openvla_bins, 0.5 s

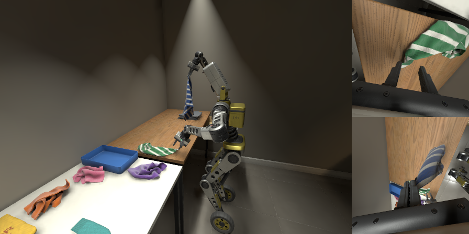R 124 -396 1415, -44 86 27, 90 41 15, 2. L 9 228 1146, -40 67 62, -80 -58 12, 40. Base. Camera 1430, -3 -96 -29

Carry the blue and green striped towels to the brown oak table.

128 128 128 128 128 128 1 136 85 124 157 163 86 93 128 128 128
